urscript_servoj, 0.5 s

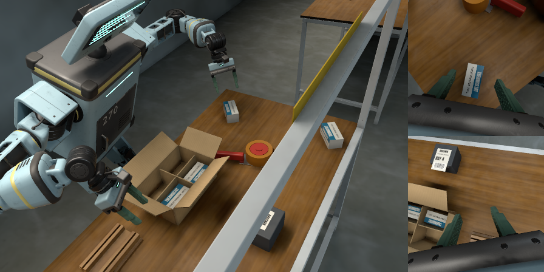R joints 78 89 -44 128 -96 72 25, 441 -386 254, 49 14 -86, 27 -96 0, 58. L joints 74 89 -54 125 -89 64 -27, 416 372 172, 30 -27 -91, -86 -49 -14, 78. Torso joints 441. Base. Camera 881 -793 967, -36 67 -65, 92 39 -10
servoj([1.3652, 1.5527, -0.7704, 2.2347, -1.6683, 1.2486, 0.4335]) # right
rq_move(121) # right
servoj([1.2994, 1.5527, -0.9492, 2.1832, -1.5576, 1.1254, -0.4695]) # left
rq_move(75) # left
set_torso([0.441])
set_base([0.000, 0.000, 0.0000])

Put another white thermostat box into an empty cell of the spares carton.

servoj([1.3659, 1.5516, -0.7699, 2.2355, -1.6697, 1.2511, 0.4349]) # right
servoj([1.2787, 1.6100, -0.9579, 2.1371, -1.5102, 1.0686, -0.5373]) # left
